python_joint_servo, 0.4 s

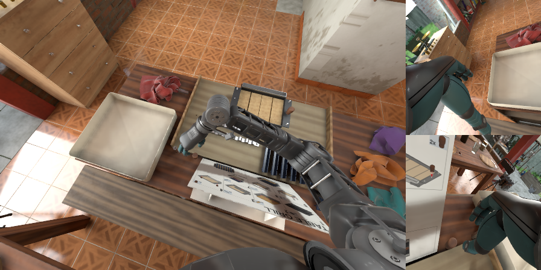R joints 36 30 -48 112 75 -84 -43, 393 -23 983, 0 -1 -100, -23 97 0, 43, tips 15 18 124, 23 76 125, 6 76 125, -10 40 66. L joints 1 66 37 120 72 -98 15, 422 477 1227, 0 0 -100, -100 0 0, 96, tips 15 12 123, 21 -106 124, 4 -106 125, -13 -107 122. Torso joints 503. Base. Head -15 68. Camera 215 -14 1562, 36 -10 -93, -26 -97 0
right.servo_j([0.634, 0.519, -0.839, 1.956, 1.311, -1.471, -0.748])
right.gripper.move(0.043)
right.move_thumb(0.015, 0.018, 0.124)
right.move_index(0.023, 0.076, 0.125)
right.move_middle(0.006, 0.076, 0.125)
right.move_ring(-0.010, 0.040, 0.066)
left.servo_j([0.022, 1.149, 0.639, 2.102, 1.262, -1.717, 0.256])
left.gripper.move(0.096)
left.move_thumb(0.015, 0.012, 0.123)
left.move_index(0.021, -0.106, 0.124)
left.move_middle(0.004, -0.106, 0.125)
left.move_ring(-0.013, -0.107, 0.122)
torso.move(0.503)
base.move(0.000, 0.000, 0.000)
head.move(-0.261, 1.187)

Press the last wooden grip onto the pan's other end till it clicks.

right.servo_j([0.545, 0.521, -0.889, 1.866, 1.246, -1.357, -0.868])
left.servo_j([0.022, 1.148, 0.639, 2.102, 1.262, -1.717, 0.256])
